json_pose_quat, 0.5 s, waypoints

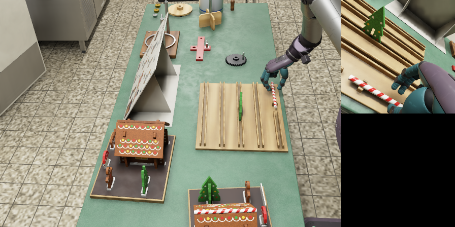R 302 -383 54, 0 7 -100, 100 0 0, 25, tips 15 27 124, 24 67 126, 6 67 125, -10 40 66, -21 39 59. Base. Camera 521 968 1058, 11 -76 -64, -99 -10 -6
{"arm": {"position": [0.302, -0.383, 0.054], "rotation": [0.025, -0.708, -0.705, -0.027], "gripper": 0.025, "thumb": [0.015, 0.027, 0.124], "index": [0.024, 0.067, 0.126], "middle": [0.006, 0.067, 0.125], "ring": [-0.010, 0.040, 0.066], "little": [-0.021, 0.039, 0.059]}, "base": [0.000, 0.000, 0.000]}

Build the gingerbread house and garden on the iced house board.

{"arm": {"position": [0.301, -0.383, 0.036], "rotation": [0.026, -0.708, -0.705, -0.027], "gripper": 0.010, "thumb": [0.015, 0.035, 0.124], "index": [0.024, 0.057, 0.125], "middle": [0.006, 0.058, 0.125]}}
